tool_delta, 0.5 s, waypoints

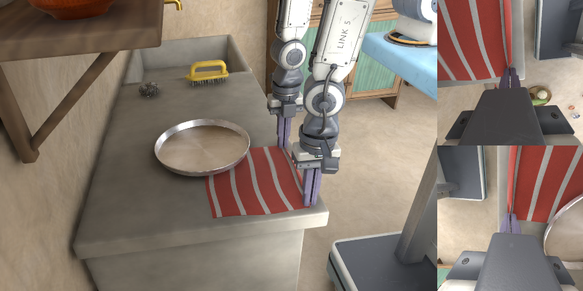R 141 497 729, 0 100 0, -99 0 -10, 2. L 162 497 513, -1 100 0, 100 1 9, 3. Camera 511, -3 56 83, 100 6 0

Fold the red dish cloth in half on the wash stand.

R501508477500500501501 L500491479499501499501
